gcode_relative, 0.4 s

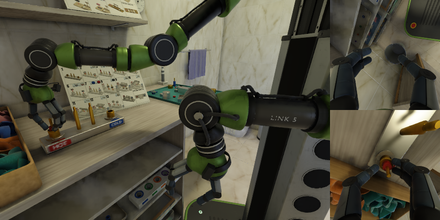R 683 136 78, -6 -2 -100, -99 -9 7, 28, tips 0 -22 145, 12 23 146, -12 23 146. L 210 221 -28, 37 -1 -93, -93 0 -37, 60, tips 0 39 145, 12 -38 146, -12 -38 146. Base. Camera 190 518 314, 21 -91 -36, -98 -22 -2

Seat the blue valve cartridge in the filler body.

T1 G91 G1 X0.4 Y0.3 Z9.7 A0.0 B0.0 C0.0 S28.3
T1 M100 (index) 0.0 -2.8 0.6
T1 M100 (middle) 0.0 -1.4 1.0
T2 G91 G1 X0.0 Y0.0 Z0.0 A0.0 B0.0 C0.0 S60.5
